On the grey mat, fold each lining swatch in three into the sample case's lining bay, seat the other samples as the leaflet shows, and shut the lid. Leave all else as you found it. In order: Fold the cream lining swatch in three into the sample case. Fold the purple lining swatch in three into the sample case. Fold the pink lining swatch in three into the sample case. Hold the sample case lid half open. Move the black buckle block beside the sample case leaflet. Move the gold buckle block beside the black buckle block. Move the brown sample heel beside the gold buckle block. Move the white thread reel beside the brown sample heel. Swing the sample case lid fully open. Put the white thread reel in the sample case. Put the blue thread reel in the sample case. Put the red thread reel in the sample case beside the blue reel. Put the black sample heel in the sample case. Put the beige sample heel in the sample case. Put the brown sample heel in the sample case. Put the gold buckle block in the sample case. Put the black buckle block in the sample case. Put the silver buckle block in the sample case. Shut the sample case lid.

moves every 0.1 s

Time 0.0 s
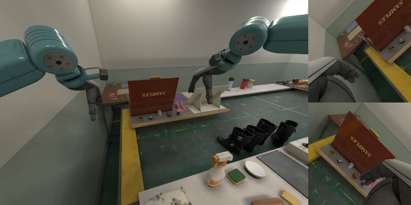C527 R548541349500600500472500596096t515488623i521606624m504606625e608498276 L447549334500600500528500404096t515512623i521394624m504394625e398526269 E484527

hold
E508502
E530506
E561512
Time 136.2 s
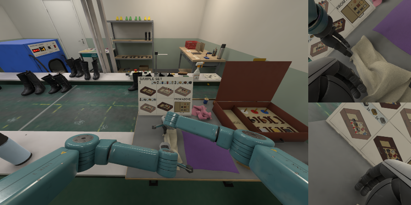C537 R518639361500600500500500600045t515517624i521577625m504577625e577578294 L515639314500600500500500400019t516470624i521436625m504435625e442582293 E500537

Lt500498500i500501500m500501500
L500500500t499504501i500497501m500499501
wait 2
Li501500500
Lt500496499i500503499m500501499
Lt500497500i500502500m500502500
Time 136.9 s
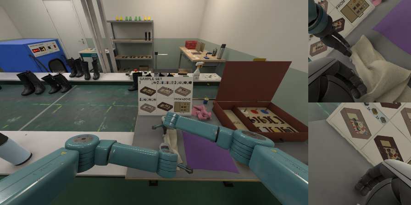C537 R518639361500600500500500600045t515517624i521577625m504577625e577578294 L515639314500600500500500400020t515471624i521436625m504435625e442583293 E500537

Lt500497500i500502500m500501500
Lt501494499i500504499m500502500
Lt500500501i500501500m500501500
Lt500499500i500502500
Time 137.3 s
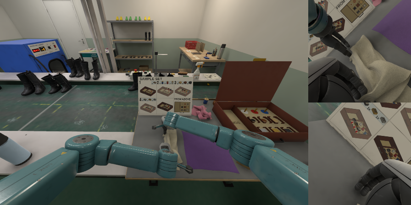C537 R518639362500600500500500600045t515517624i521577625m504577625e577578294 L515639314500600500500500400014t515467624i521439625m504437625e442583293 E500537

Lt499503501i500498501
Lt500499500i499500500
Lt500494499i500503499m500502500
Lt500498500i500502500m500503500
Lt500497500i500502500m500501500
Lt500502501i500499501
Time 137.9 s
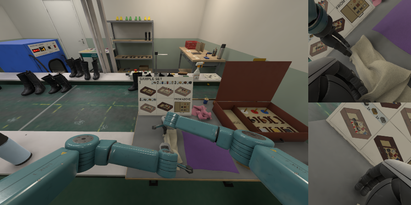C537 R518639362500600500500500600045t515517624i521577625m504577625e577578294 L515639314500600500500500400009t515464624i521441625m504439625e442583293 E500537

Lt500501500
Lt500496499i500503499m500502500
Lt500498500i500503500m500503500
Lt500498499i500502499m501500500
Lt500494498i500505498m500501499
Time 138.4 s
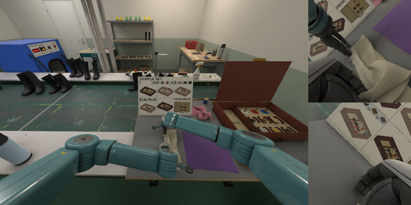C537 R518639362500600500500500600045t515517624i521577625m504577625e577578294 L515639314500600500500500400006t516462624i521443625m504441625e442583293 E500537

Lt501488496i500508497m500503498
hold
hold
Lm500501500
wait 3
Li499507498
hold
hold
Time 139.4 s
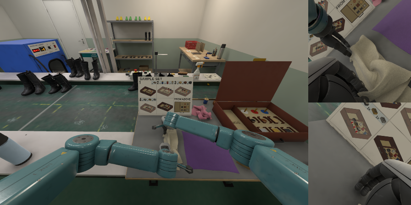C537 R518639362500600500500500600045t515517624i521577625m504577625e577578294 L515639314500600500500500400000t515458623i521444625m504444624e442583293 E500537

Lm500501500
R500501500
Lt501492497
R500502500
R500502500
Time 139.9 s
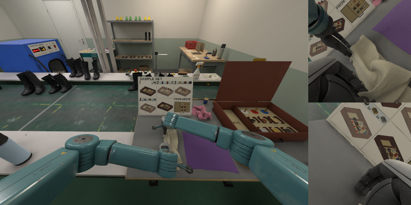C537 R518640362500600500500500600045t515517624i521577625m504577625e577578294 L515639314500600500500500400000t515458623i521444625m504444624e442583293 E500537

R500502500
R500502500
R500502500
R500502500
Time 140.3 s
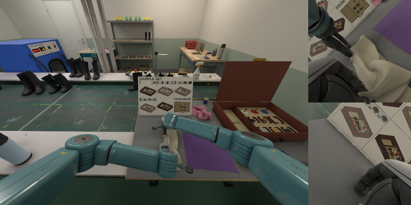C537 R518641362500600500500500600045t515517624i521577625m504577625e577578294 L515639314500600500500500400000t515458623i521444625m504444624e442583293 E500537

R500502501
R500502503
R500502504t500500501
R500502506
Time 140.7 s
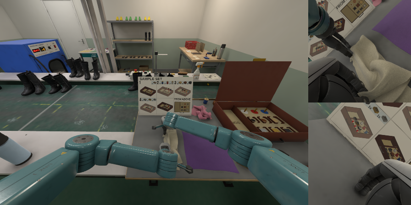C537 R518641363500600500500500600048t515513624i521576625m504577625e576578295 L515639314500600500500500400000t515458623i521444625m504444624e442583293 E500537

R500502506t500503500
R500502506t500506500
R500502506t500508500
R500502506t501508500i501501500
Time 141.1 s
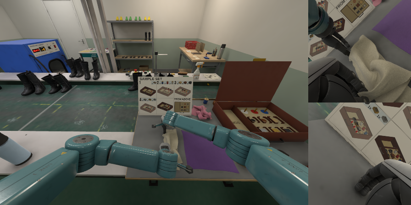C537 R518641365500600499500501600048t514513625i521576625m504577625e574578295 L515639314500600500500500400000t515458623i521444625m504444624e442583293 E500537

R500502506
R500502506t501508499
R500502506t501508499
R500502506t501509499i499500500
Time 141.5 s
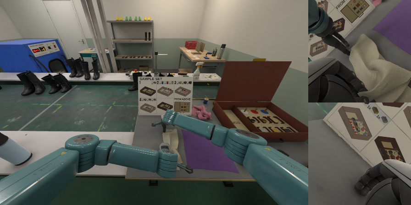C537 R518641367500600499500501600046t515516625i522577625m504577625e573578296 L515639314500600500500500400000t515458623i521444625m504444624e442583293 E500537

R500501505
Rt501507499
R500502502t501505499
Lm500501500
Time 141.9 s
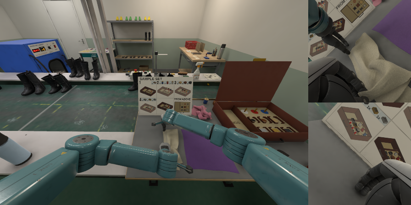C537 R517641368500600499500501600042t515520624i521577625m504577625e572577296 L515639314500600500500500400000t515458623i521444625m504444624e442583293 E500537

Rt501503500
Rt501502500 L500500500
Rt501501500i501500500 L500499497i499508497
L501498495
Rt501501500 L501498493
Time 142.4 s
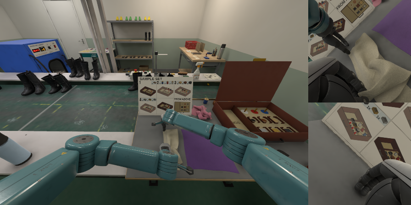C537 R518641368500600500500500600042t515519624i521577625m504577625e572577296 L515638313500600500500500400000t515458623i520444625m504445624e442583293 E500537

Rt501500500 L501498492i500508497
L501498491
L501499490
Rt500501500 L501500489
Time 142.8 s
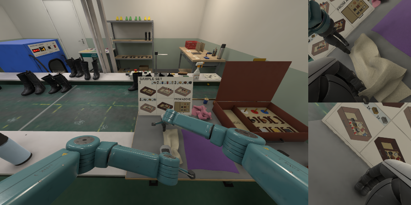C537 R517641368500600499500501600046t515516624i522577625m504577625e572577296 L515638309500600501501501400000t515457622i521442626m504445624e443584293 E500537

Rt500502500i499500500 L501501488t501493498
L502501488
Rt500505500 L502501489
Rt500506500 L501501492i499512496m500501500
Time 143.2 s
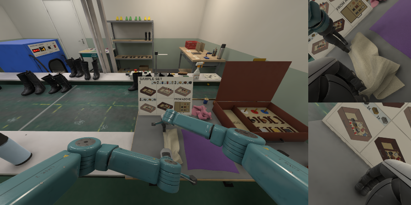C537 R517641368500600499500501600048t515514625i521577625m504577625e571577296 L516638306500600501501501400000t516455622i521440626m504445624e444585292 E500537

L501502494t501494498
Rt500507500
Rt501508499 L501501496
hold
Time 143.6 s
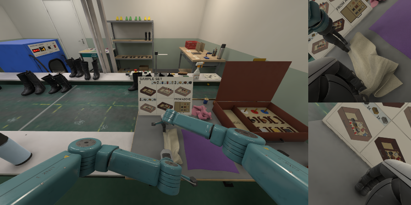C537 R517641368500600499500501600047t515515625i521577625m504577625e571577296 L516638305500600501501501400000t516454622i521440626m504445624e444585291 E500537

Rt501509499 Li499514496
R501501500t500502500 L500500500m500501499
R501500499t499497500i501501500 L500500502t501493497i499511496
L500500503t501494498m500501500
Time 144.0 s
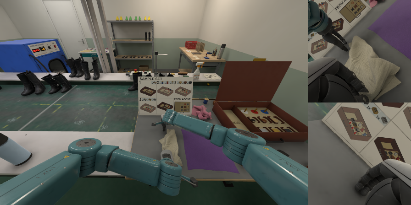C537 R518641368500600500500500600042t516519624i521577625m504577625e572577296 L516638304500600500500500400000t515456622i521443626m504446623e444586291 E500537

R501499499t499497500 Lt501498499i500507497m500500501
R500497499 Lt500507501i500500499m500495502
R500495500 Lt500510502i500497500m500494502
R499495500500499500500 Lt500511502i500495500m500493501
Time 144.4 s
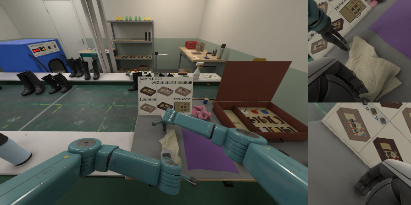C537 R518640368500600500500500600044t515518624i522577625m504577625e572577296 L516638305500600500500500400006t515463624i521442625m504442625e444585291 E500537

R500495500 L500500499t500510501i500493500m500494500
R500494500 L500499498t500505500i500496500
R500494500 L500499497t500504500i500495500m500495500
R499496500
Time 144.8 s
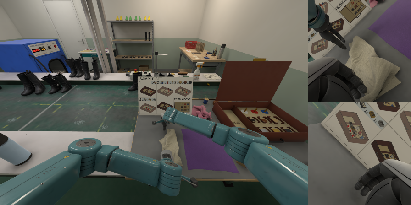C537 R518637367500600500500500600044t515518624i522577625m504577625e573576296 L516638304500600500500500400019t515470624i521436625m504436625e444586291 E500537

Lm500498500
hold
R500500500
hold
R500498500 L500498500t500501500
R501495499 L500495500500501500500
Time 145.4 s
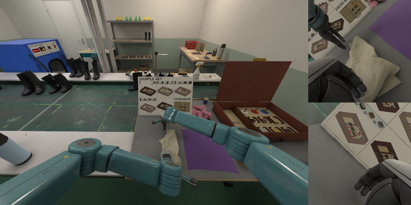C537 R518636367500600500499500600044t515518624i522577625m504577625e573576296 L516637304500600500500500400022t515471624i521435625m504435625e444586291 E500537

R501493498500499500500 L500492501t500502500i500499500m500499500e499493504
R501491498500498500500 L500490501500501500500
R502490498500498500500 L500489501500502500500i500498500m500498500
R502490497500498500500 L500489501500502500500i500499500
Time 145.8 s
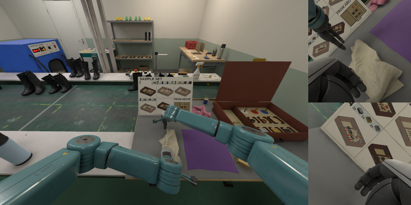C537 R518633367500600500497500600044t515517624i522577625m504577625e576575296 L516633304500600500498500400025t515473624i521433625m504433625e443583293 E500537

R501489497500498500500 L500488501500502500500t500502500i500498500m500498500
R502489497500498500500 L500488501500503500500i500499500
R503490497500497500500 L500489501500503500500i500498500
R502491497500497500500 L500491501500503500500i500499500m500499500
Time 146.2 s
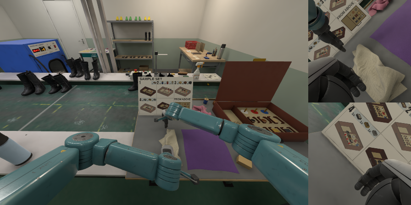C537 R519628365500600500493500600044t515517624i522577625m504577625e579573296 L516628305500600500494500400028t514475624i521431625m504432625e443581294 E500537

R503493497500496500500 L500493502500504500500t501501500i500499500m500499500
R503495497500492500500 L500495502500508499500
R503497497500488500500i499499500 L500496502500512500500t500502500i500499500m500499500
R504497497500486500500 L500497501500515500500e488489506
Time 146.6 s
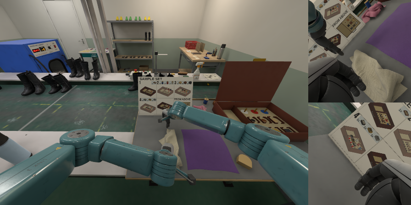C537 R520626364500600500480500598044t515517624i521577625m504577625e583572296 L516626306500600500480500402030t515476624i521430625m504430625e440579296 E500537

R504497497500485500500e514493499 L501497501500516500500i500499500m500499500
R504498497500484500500e513492499 L502497502500516500500t500501500
R505498497500484500500 L503498502500517500500i500499500m500499500
R505497496500484500500 L504498501500517500500
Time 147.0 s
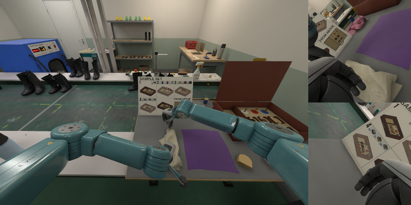C537 R522625362500600501457500590044t515517624i521576625m504577625e589569295 L517625306500600500456500410032t515477624i521429625m504430625e434574298 E500537

R505497496500484500500t500501500m500499500 L504498501500517500500t500501500i500499500m500499500
R505498496500483500500 L504498502499517500500
R506499496500483500500 L504498503499517500500t500501500i500499500m500499500
R506498497500484500500 L506498502500517499500
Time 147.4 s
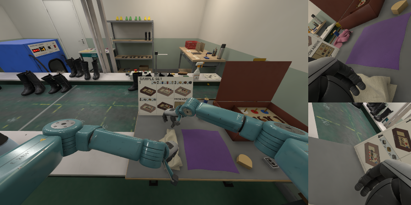C537 R525624361500600501436499577043t515518624i521576625m504576625e593567294 L519624307500600500435500424034t515478624i521429625m504429625e431570299 E500537

R507498497500484500500t500501500i500499500 L506498501500517499500t500501500m500499500e495488503
R506499496499484500500t500505500i500496500m500499500 L506499502500516500500
R507499496499484500500t500500501i500499500 L506499502500516500500t500501500i500499500
R507499497500485500500t500499500 L507499501500516500500
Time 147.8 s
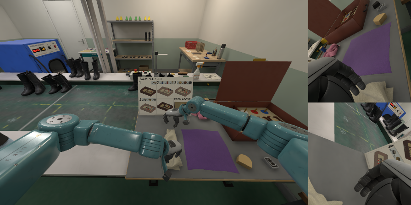C537 R528623359500600500420500560040t515520625i521574625m504575625e595566293 L522624308500600500418500443035t515478624i521428625m504428625e429566300 E500537

R507499497500485500500t500498500 L507499502500515500500t500501500m500499500
R506500496500485500500 L507499502500515500500
R506500497500486500500 L507499501500514499500t500501500i500499500
R507500497500487499500 L507499502500513499500
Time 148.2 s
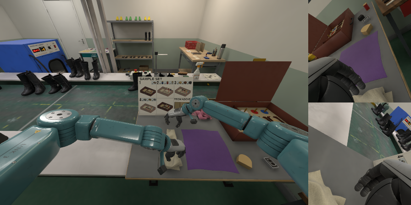C537 R530623358500600500409500541041t515519624i521575625m504575625e595567293 L525623308501600500408501462037t515479624i521427625m504427625e430562302 E500537

R506499497500487499500 L507500502500513500500t501501500m500499500
R506499497500488500500 L507499501500513500500
R506500498500489500500 L506499501500512500500t500501500e508489504
R506500498500490500500 L506500501500510500500t500501500
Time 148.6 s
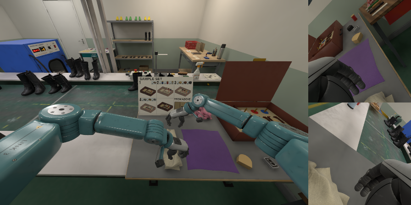C537 R533623357500600501403500525041t515519624i521575625m504575625e594567293 L528623309501600500402501480038t515480624i522426625m504426625e433558303 E500537

R505500498500491500500 L505500501500509500500i500499500
R504500498500491500500 L505500501500509500500
R503500498500493500500 L504500501500507500500
hold
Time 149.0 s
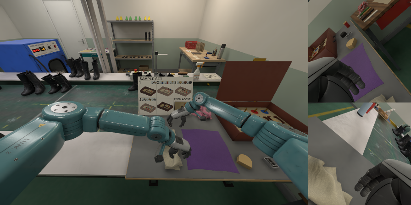C537 R535623356500600501401500514041t515519624i521575625m504575625e593567294 L530623309501600500400501491039t515480624i522426625m504426625e436556304 E500537

hold
hold
R497500498500502500500t500502500i500499500 L498500499500497500500
R493500496500504500500t500506499i500497500m500498500e504496499 L496500498500493500500i500501500
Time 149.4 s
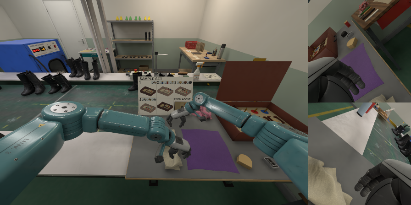C537 R534623355500600500401500516040t515519624i521575625m504575625e593567293 L529623309501600500401501488039t515480624i522426625m504426625e436556303 E500537

R492501495500505499500t500502500i500499500m501500500e504496499 L495500498500491500500
R491500495500505499500t500506499i500496499m500498499 L494500498500490500500t500499500
R490501494500506500500t500500501i500498500m500498500 L494501498500489500500m500501500
R489501493500507500500t500502500m500499500 L494501498500489500500
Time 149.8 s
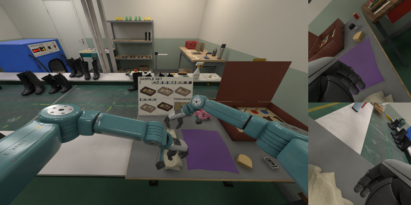C537 R530623353501600501403500524033t515523624i521571625m504572625e595567293 L527623308501600500404501473038t515480624i522426625m504426625e433558303 E500537

R489501493500507500500t501507499i500495500m500498500 L493501498500488500500t500496500i499503500m501502500
R489501493500507500500t500502500i500498500m500497500 L493501498500487500500t499500500i499500500m501500500
R488502492500507500500t500502500m500499500 L493502497500486500500t500496500i500503500m500502500e497506498
R488502492500508501500t500506499i500497499m500498500 L493502497500486500500t501500500i500501500m500501500e497506498
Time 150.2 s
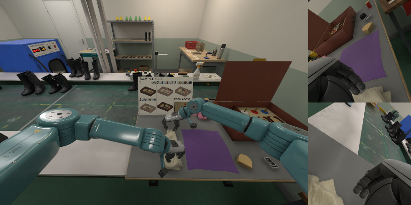C537 R525624350501600501406501534028t516527624i521569625m504570625e596567292 L524624307501600500411501454034t515477624i521428625m504428625e430561302 E500537

R488503493500508501500t499500500i500499500m500497500 L493502498500485500500t501500500
R489503493500508500500t500502500i500499500m500499500 L493502498500484501500t500500499
R489503493500509500500t500498501i500501501m500499501 L493503498500484501500t499500500
R489503493500509500500t500501501i500497501m500496501 L494503497500484500500t499501500
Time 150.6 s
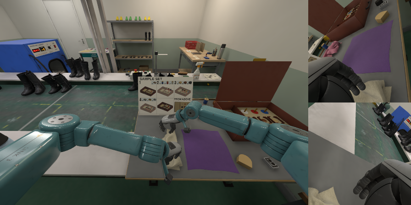C537 R520625347500600500412500547024t515529624i521568625m504569625e596567292 L521625306500600500425500434033t515477624i521429625m504428625e430566300 E500537

R489504493499509500500 L495503498500484500500t500497500i500503500m500501500
R490504494500509500500t500503500i500498500m500499500e498500501 L495503498500484500500t500499500i500501500m500502500
R491505494500509500500t500510497i500494498m500497498 L495504498500483500500t500497500i500502500m500501500
R491505494500509500500t500501500i500498500m500498500 L495504498500483500500t500499500m500502500
